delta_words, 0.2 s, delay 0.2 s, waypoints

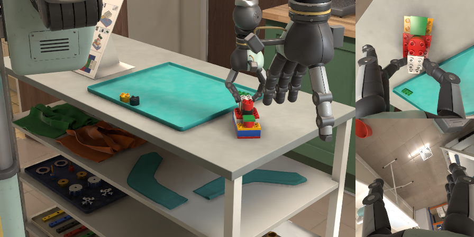R 189 358 838, 0 100 0, -29 0 96, 126, tips 0 -75 145, 23 74 147, 0 74 147, -23 74 147. L 188 609 1534, 3 100 0, -100 3 -3, 26, tips 0 24 145, 23 -84 143, 0 -20 146, -23 -79 145. Base. Camera 702, 0 40 92, 100 1 0

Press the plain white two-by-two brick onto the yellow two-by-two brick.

R right 0 tipaway 0 L down 13 tipright 1 close 16t500475489i500496497m500536482r500500500 B500500500
